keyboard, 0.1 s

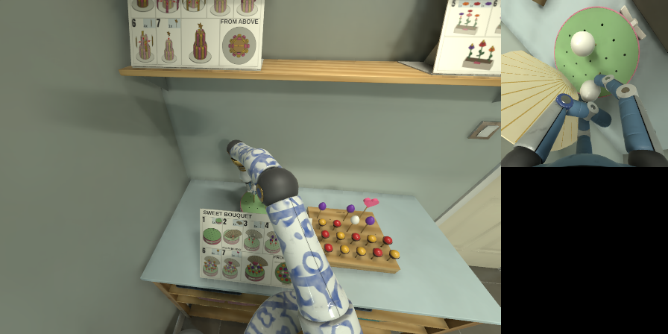R 26 631 608, 32 94 11, -93 34 -15, 37, tips 0 28 102, 23 13 151, -22 11 151. Base. Camera 1628, 0 64 77, 100 0 0

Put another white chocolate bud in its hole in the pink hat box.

> f1 x15
